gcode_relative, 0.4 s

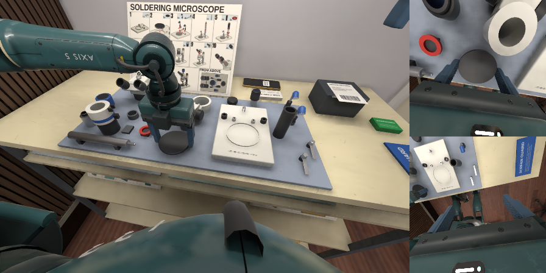R 354 -219 1155, 0 0 -100, 0 -100 0, 110. L 374 144 878, 0 0 -100, -2 -100 0, 83. Base. Head 10 46. Camera 109 14 1184, 68 12 -72, 17 -99 0

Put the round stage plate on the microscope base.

T2 G91 G1 X-0.1 Y0.0 Z10.2 A0.0 B0.0 C0.5 S76.8
